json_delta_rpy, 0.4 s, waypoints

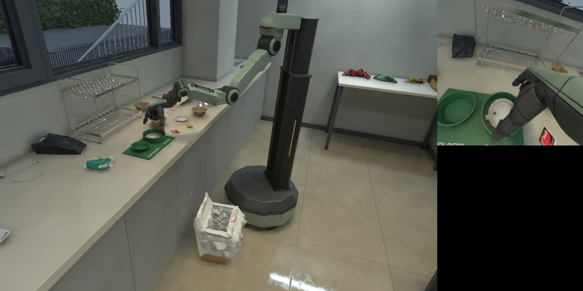R 794 288 900, 25 24 -94, 70 -71 0, 82, tips 20 -13 148, 20 125 148, 8 52 89, -14 48 80. Base. Camera 712 1739 1534, -17 -87 -47, -98 17 4

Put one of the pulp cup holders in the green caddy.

{"arm": {"position": {"x": -58.7, "y": -143.5, "z": 34.1}, "rotation": {"roll": 2.3, "pitch": -2.5, "yaw": 4.6}, "thumb": {"thumb_x": -0.2, "thumb_y": 0.4, "thumb_z": 0.4}, "index": {"index_x": 0.1, "index_y": -0.7, "index_z": -0.1}, "middle": {"middle_x": 0.0, "middle_y": 0.0, "middle_z": 0.1}, "ring": {"ring_x": 0.0, "ring_y": 0.0, "ring_z": 0.1}}, "base": {"forward": 0.1, "left": 0.0, "turn_left": 0.0}}
